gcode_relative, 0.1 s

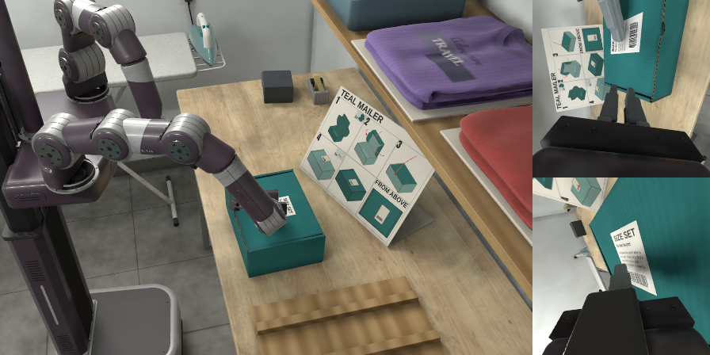R 551 -182 130, 9 82 -57, -7 -56 -82, 0. L 449 -79 185, 79 -9 -61, -61 6 -79, 16. Base. Camera 411 -1274 1186, 9 75 -66, 99 -12 0

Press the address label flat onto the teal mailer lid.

T1 G91 G1 X-8.5 Y-0.8 Z-3.0 A0.0 B0.0 C0.0 S0.2
